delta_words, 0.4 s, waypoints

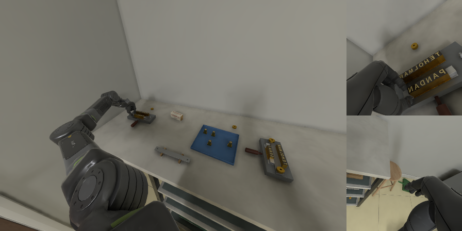R 457 259 -246, 0 100 0, 82 0 57, 96, tips 15 -12 123, 21 106 124, 4 106 125, -13 107 122, -28 104 102. L -326 459 703, 4 100 4, -33 5 -94, 1, tips 15 -36 124, 16 -59 125, 7 -45 63, -10 -42 56, -22 -42 51. Base. Head 56 32. Camera 501, -4 57 82, 100 7 0

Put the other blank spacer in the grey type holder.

R right 0 L right 1 down 4 away 2 tipnear 3 tipleft 2 close 1t501488496i502512496m500500500r500501501l501501500 B500500500
